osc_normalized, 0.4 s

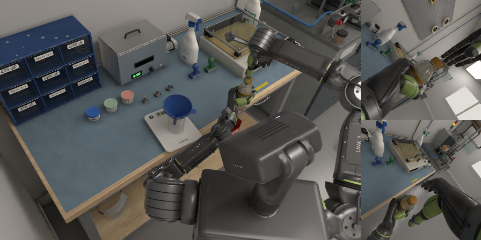R 562 -19 307, 0 0 -100, 94 -34 -1, 96, tips 15 -11 123, 21 104 125, 4 104 125, -12 105 122, -28 100 105. L 588 -47 200, 49 -85 20, -85 -52 -10, 1, tips 15 -33 120, 18 -56 123, 5 -41 117, -12 -45 118, -29 -55 108. Camera -297 184 1004, 65 3 -76, 10 -99 5

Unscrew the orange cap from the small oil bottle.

[0.018, 0.004, -0.037, -0.003, 0.007, 0.000, -0.24, 0.001, 0.098, 0.003, -0.001, -0.091, 0.003, 0.000, -0.097, 0.000, 0.000, -0.098, 0.000, 0.001, -0.067, 0.011, 0.000, 0.000, 0.000, 0.000, 0.000, 0.000, 1.00, 0.000, 0.000, 0.000, 0.000, 0.000, 0.000, 0.000, 0.000, 0.000, 0.000, 0.000, 0.000, 0.000, 0.000, 0.000]
